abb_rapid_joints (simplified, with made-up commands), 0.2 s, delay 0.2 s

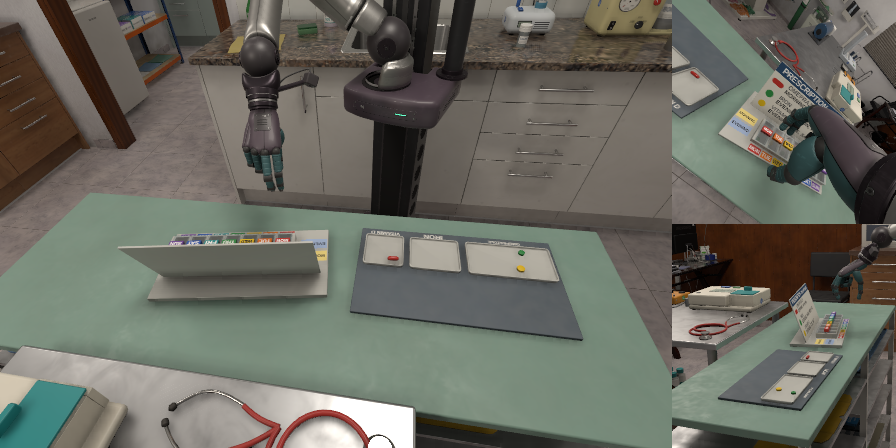R joints 71 54 74 111 -55 28 -6, 524 -50 973, 1 0 -100, 85 52 1, 60, tips 15 9 125, 24 84 125, 6 84 125, -10 40 66, -21 39 59. Torso joints 705. Base. Camera 988 385 1414, -61 -38 -69, -50 87 -4
MoveAbsJ [71.4,54.5,74.4,111.0,-55.3,28.4,-6.4], v10, fine, tool0;
g_MoveTo 60.2;
Set_thumb [15.2,9.3,124.7];
Set_index [24.1,84.5,125.2];
Set_middle [6.2,84.4,125.0];
Set_ring [-9.6,40.0,66.2];
Set_little [-21.1,39.3,59.4];
Set_torso [705.2];
Set_base [0.0,0.0,0.0];

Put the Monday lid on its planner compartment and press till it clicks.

MoveAbsJ [72.5,54.4,75.4,111.4,-54.6,29.2,-7.1], v30, fine, tool0;
g_MoveTo 60.1;
Set_thumb [15.3,9.4,124.7];
Set_index [23.5,84.8,126.0];
Set_middle [6.1,84.5,125.0];
Set_ring [-9.7,40.2,66.2];
Set_little [-20.9,39.1,59.2];
Set_base [-0.1,0.1,0.0];
